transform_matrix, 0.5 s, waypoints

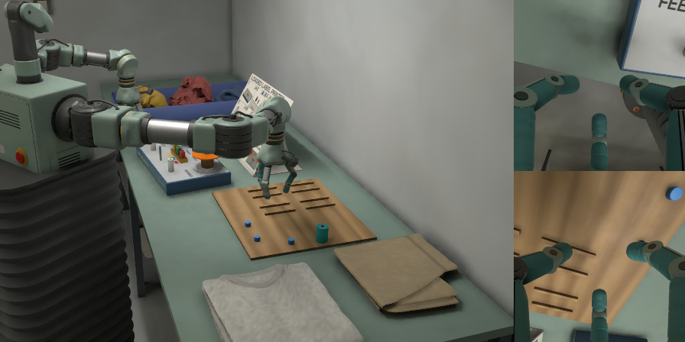R 456 -485 116, 0 1 -100, -71 71 1, 63, tips 0 -39 147, 35 20 147, -34 20 147. L 601 277 123, -1 -1 -100, 17 -99 1, 48, tips 0 32 146, 27 -16 146, -28 -16 146. Base. Camera -866 -1405 866, 74 55 -40, 60 -80 0
right matrix: -0.708 -0.706 -0.004 0.456 -0.706 0.708 0.006 -0.485 -0.002 0.007 -1.000 0.116; gripper: 0.063; thumb: 0.000 -0.039 0.147; index: 0.035 0.020 0.147; middle: -0.034 0.020 0.147
left matrix: 0.985 0.171 -0.006 0.601 0.171 -0.985 -0.008 0.277 -0.007 0.007 -1.000 0.123; gripper: 0.048; thumb: 0.000 0.032 0.146; index: 0.027 -0.016 0.146; middle: -0.028 -0.016 0.146
base: 0.000 0.000 0.000

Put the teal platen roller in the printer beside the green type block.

right matrix: -0.709 -0.706 -0.003 0.444 -0.706 0.709 -0.002 -0.668 0.003 0.001 -1.000 0.078; gripper: 0.064; thumb: 0.000 -0.040 0.147; index: 0.034 0.020 0.146; middle: -0.035 0.020 0.147
left matrix: 0.985 0.171 -0.005 0.601 0.171 -0.985 -0.007 0.277 -0.006 0.006 -1.000 0.123; thumb: 0.000 0.031 0.146
